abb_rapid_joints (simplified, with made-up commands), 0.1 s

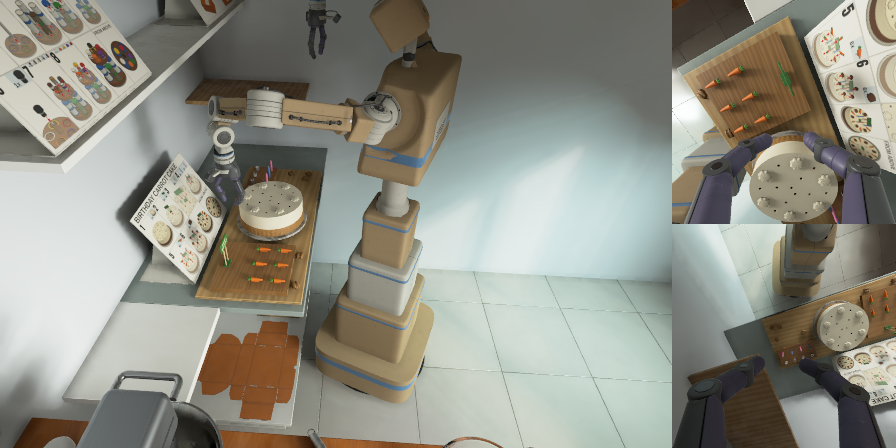R joints 157 -11 -146 68 -56 85 70, 388 -120 1427, 0 0 -100, 0 100 0, 36, tips 0 -29 146, 0 24 147. L joints 112 44 -130 82 -68 19 -56, 431 420 1101, -1 -1 -100, 100 -4 -1, 33, tips 0 29 147, 0 -20 147. Torso joints 685. Base. Camera -315 1305 1893, 31 -72 -62, -91 -41 3
T_ROB_R: MoveAbsJ [157.3,-10.5,-146.1,68.0,-55.5,84.6,69.6], v10, fine, tool0;
T_ROB_R: g_MoveTo 36.5;
T_ROB_R: Set_thumb [0.0,-29.0,146.3];
T_ROB_R: Set_index [0.0,24.1,146.8];
T_ROB_L: MoveAbsJ [112.0,44.1,-129.7,81.5,-68.3,19.1,-56.5], v10, fine, tool0;
T_ROB_L: g_MoveTo 33.2;
T_ROB_L: Set_thumb [0.0,29.4,146.6];
T_ROB_L: Set_index [0.0,-20.4,147.0];
Set_torso [684.7];
Set_base [0.0,0.0,0.0];

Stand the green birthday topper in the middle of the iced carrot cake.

T_ROB_R: MoveAbsJ [157.4,-10.6,-146.4,67.8,-55.5,84.9,69.5], v20, fine, tool0;
T_ROB_R: g_MoveTo 22.1;
T_ROB_R: Set_thumb [0.0,-23.6,145.3];
T_ROB_R: Set_index [0.0,17.4,144.9];
T_ROB_L: MoveAbsJ [102.4,46.6,-126.7,71.5,-65.5,16.4,-52.2], v400, fine, tool0;
T_ROB_L: g_MoveTo 22.0;
T_ROB_L: Set_thumb [0.0,22.4,144.5];
T_ROB_L: Set_index [0.0,-12.4,144.0];
